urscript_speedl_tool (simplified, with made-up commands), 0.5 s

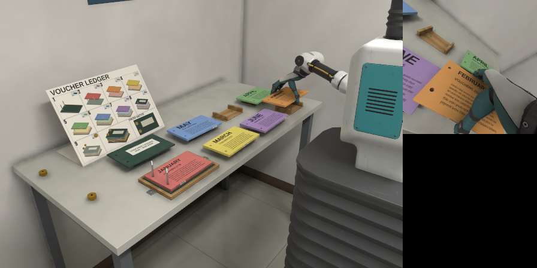R 384 577 1504, -4 100 0, -73 -3 69, 96, tips 15 -21 118, 21 114 119, 4 114 121, -12 114 117, -28 105 102. Base. Camera 651, -1 45 89, 100 2 0

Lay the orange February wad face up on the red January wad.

speedl(in_tool([0.209, 0.069, -0.013, 0.00, 0.00, -0.03]), a=5)
rq_move(0)
set_thumb([0.000, 0.000, 0.000])
set_index([0.000, 0.000, 0.000])
set_middle([0.000, 0.000, 0.000])
set_ring([0.000, 0.000, 0.000])
set_little([0.000, 0.000, 0.000])
set_base([0.000, 0.000, 0.000])
